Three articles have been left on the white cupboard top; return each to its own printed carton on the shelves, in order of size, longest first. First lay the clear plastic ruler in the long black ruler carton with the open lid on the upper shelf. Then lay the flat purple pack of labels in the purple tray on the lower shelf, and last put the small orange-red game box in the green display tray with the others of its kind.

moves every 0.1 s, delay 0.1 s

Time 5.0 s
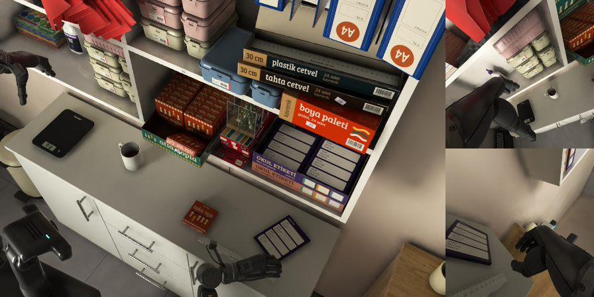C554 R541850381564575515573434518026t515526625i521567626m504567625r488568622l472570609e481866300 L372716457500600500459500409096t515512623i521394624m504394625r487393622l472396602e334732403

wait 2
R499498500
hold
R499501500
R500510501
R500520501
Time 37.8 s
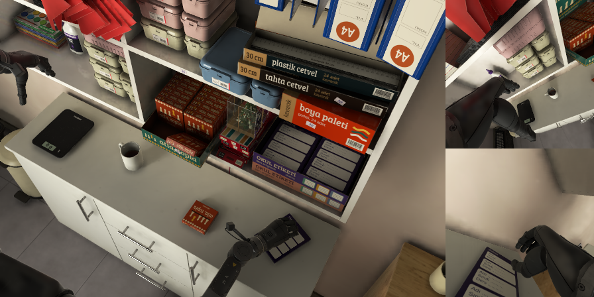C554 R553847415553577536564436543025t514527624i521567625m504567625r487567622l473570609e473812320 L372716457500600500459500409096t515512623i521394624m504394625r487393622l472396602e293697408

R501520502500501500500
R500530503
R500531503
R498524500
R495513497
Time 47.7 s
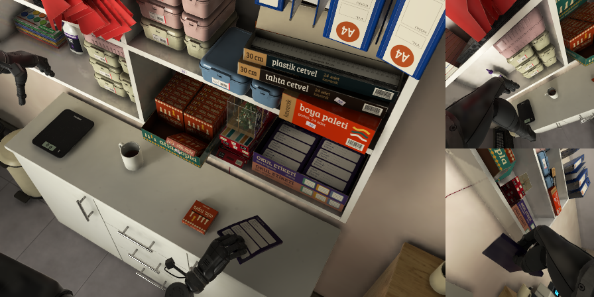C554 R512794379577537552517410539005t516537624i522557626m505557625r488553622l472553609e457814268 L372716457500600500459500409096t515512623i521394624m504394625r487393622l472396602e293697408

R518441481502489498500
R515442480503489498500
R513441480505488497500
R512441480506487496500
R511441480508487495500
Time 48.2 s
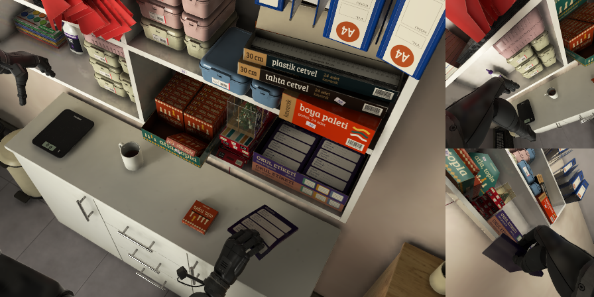C554 R520766371566532568507408537005t516537624i522557626m505557625r488553622l472553609e471793254 L372716457500600500459500409096t515512623i521394624m504394625r487393622l472396602e293697408

R510441481509487495500
R509441486511486494500
R509442492513486493500
R508447504515488493500
R508454517515490493500
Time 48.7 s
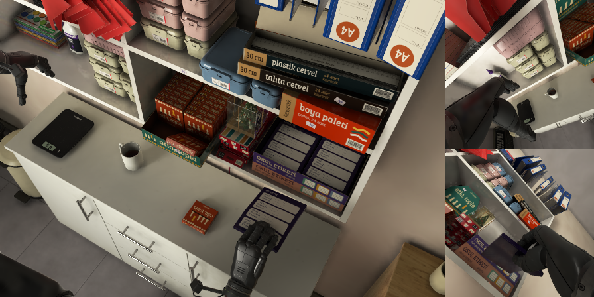C554 R524738364551514585491403521005t516537624i522557626m505557625r488553622l472553609e476791257 L372716456500600500459500409096t515512623i521394624m504394625r487393622l472396602e293697408

R508466534514493495500
R508478546513497496500
R507491556511500498500
R506500560509503499500
R505506557506504500500
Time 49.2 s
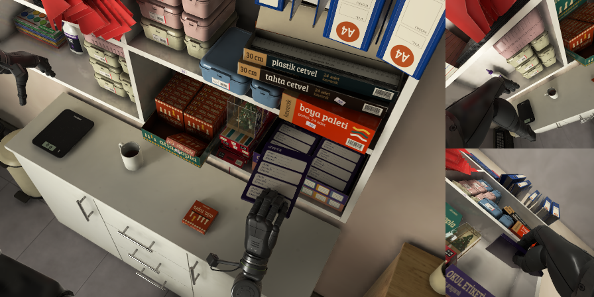C554 R528726383544492589483401499005t516537624i522557626m505557625r488553622l472553609e484803290 L372716457500600500459500409096t515512623i521394624m504394625r487393622l472396602e293697408

R503508550505504501500
R502507536503503501500
R501506523502502501500
R500503510
hold
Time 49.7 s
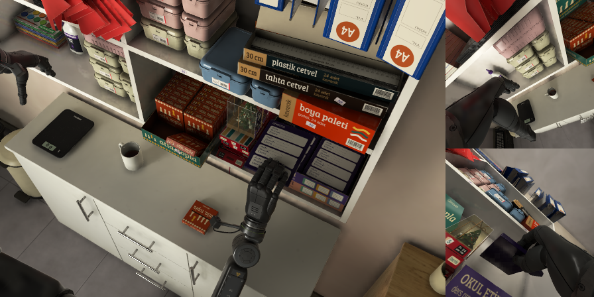C554 R530729402548487586484401494005t516537624i522557626m505557625r488553622l472553609e480808311 L372717457500600500459500409096t515512623i521394624m504394625r487393622l472396602e293697408

R499499499
hold
hold
hold
hold
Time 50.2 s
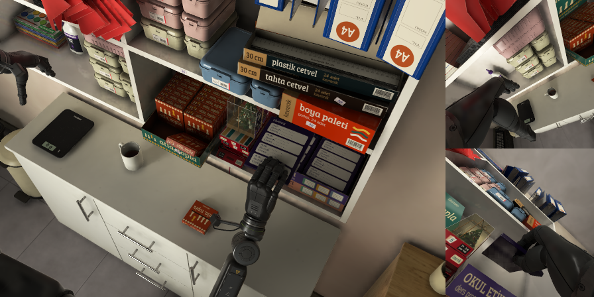C554 R530729403549487586484401494005t516537624i522557626m505557625r488553622l472553609e480808311 L372716457500600500459500409096t515512623i521394624m504394625r487393622l472396602e293697408

R498498498
hold
hold
hold
hold
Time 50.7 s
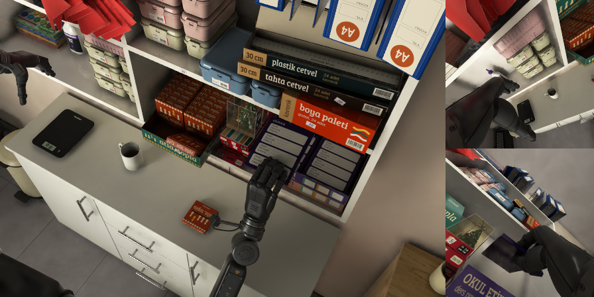C554 R530729402549487586484401494005t516537624i522557626m505557625r488553622l472553609e480808311 L372716457500600500459500409096t515512623i521394624m504394625r487393622l472396602e293697408

R501500502499501501500
R502502504496501503500
R504505507493501505500
R505508509490501507500t499516494i498487495r500497499
R507512511488501508500e526470473
R507515512487501509500e528465471
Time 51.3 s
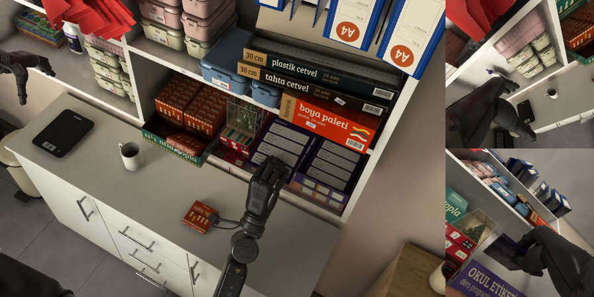C554 R531731405550496586490401502005t516537624i521557626m505557625r487553622l472553609e485804306 L372716457500600500459500409096t515512623i521394624m504394625r487393622l472396602e293697408

R506515510488501507500e523467476
R504514507491500506500e516474483
R502509505494500504500
R501506503496500503500t500512496i500490496m500496498
R500502501t500504499i500497499m500499500r500499500
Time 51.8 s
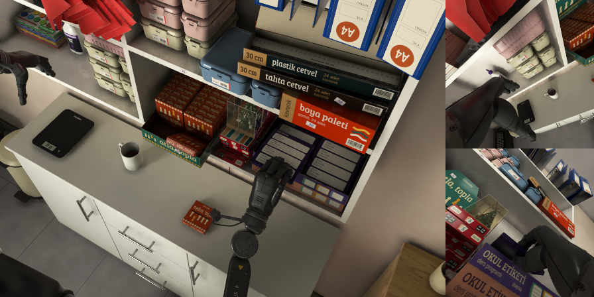C554 R534739410550517585502402519005t516537624i520557626m505556625r487553622l472553609e495790296 L372716457500600500459500409096t515512623i521394624m504394625r487393622l472396602e293697408

R499500500499500500500t500499500i500501500m500501500r500500499l500501500
Ri500502500m500502500r500501500l500502500
Rt500499500i500502500m500503500r500502500l500503500
Rt500498500i500502500m500503500r500503500l500503500
Rt500495500i500505500m500506500r500507500l500506500
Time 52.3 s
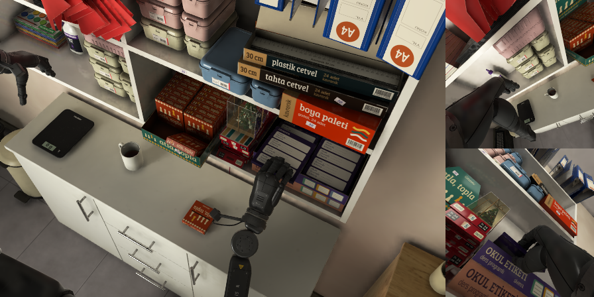C554 R535740410550519584502402521010t516535625i520560626m504559625r487555622l472555609e496789295 L372716457500600500459500409096t515512623i521394624m504394625r487393622l472396602e293697408

Rt500493500i500507500m500507500r500512500l500509500
Rr501508500
Rt499497500r501506500l500507500
Rl500506500
hold
